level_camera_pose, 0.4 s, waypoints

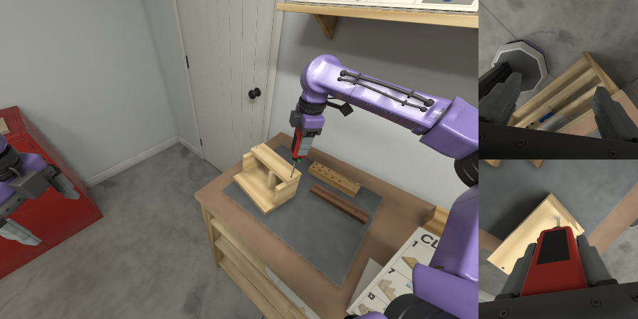R 187 366 457, 0 100 2, 4 2 -100, 46. L -370 334 201, 0 100 0, 11 0 99, 88. Base. Head -15 43. Camera 656, 0 68 73, 100 0 0
R547591364500600502504502400046 L408583300500600500511500599088 B500500500 E500500

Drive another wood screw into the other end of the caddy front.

R547595365500600500502500400036 L408584301500600500511500599088
